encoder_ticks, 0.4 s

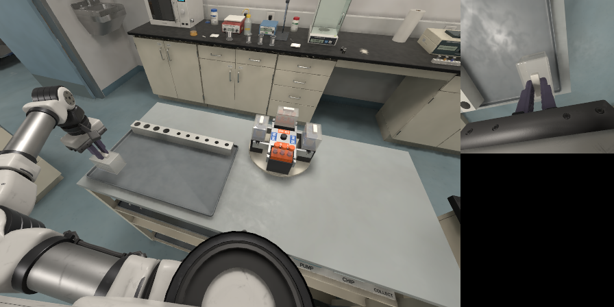R joints -90 94 89 71 86 92 120, 603 510 120, 0 0 -100, -98 20 0, 13. Torso joints 671. Base. Head 6 50. Camera 246 8 608, 64 7 -77, 11 -99 0
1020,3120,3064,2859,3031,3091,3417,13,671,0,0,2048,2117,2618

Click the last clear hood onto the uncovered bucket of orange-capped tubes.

994,3128,3023,3055,3019,3119,3238,0,675,0,0,2048,2117,2618
